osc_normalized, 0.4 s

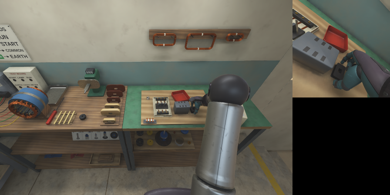R 658 -140 35, -1 5 -100, 100 6 0, 37, tips 15 11 124, 15 83 125, 6 44 73, -10 41 63, -21 39 58. Camera 25 158 730, 72 4 -69, 6 -100 0

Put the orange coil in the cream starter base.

[0.040, -0.014, 0.221, 0.000, 0.000, 0.000, 0.22, 0.000, 0.000, 0.000, 0.000, 0.000, 0.000, 0.000, 0.000, 0.000, 0.000, -0.002, 0.007, 0.000, 0.000, 0.000]
